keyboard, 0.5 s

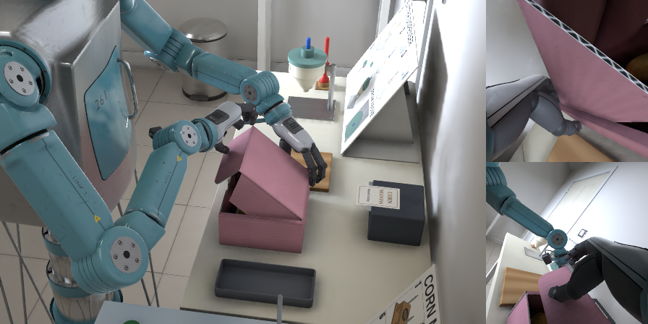R -14 776 1182, 31 80 51, 57 -58 58, 65, tips 17 7 124, 21 88 125, 4 87 125. L 135 902 1199, 19 97 -18, -68 26 68, 45, tips 15 -17 124, 21 -77 125, 4 -77 125. Base. Camera 1785, 0 58 81, 100 0 0

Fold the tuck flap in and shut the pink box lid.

R> d22 f18 s4 z2 thumb -2 0 0 L> x1 index -1 0 1
